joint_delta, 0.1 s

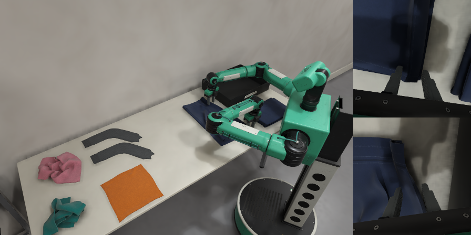R joints 86 43 -88 85 -93 89 -115, 665 -275 888, -1 0 -100, -38 -92 0, 38. L joints 91 -3 -97 114 88 -84 84, 326 -128 883, 0 0 -100, -54 -84 0, 38. Torso joints 573. Base. Camera 194 1183 2039, 36 -67 -65, -90 -44 -3

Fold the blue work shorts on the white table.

R490501497500493489500500 L493498491499489505501500 B500500500
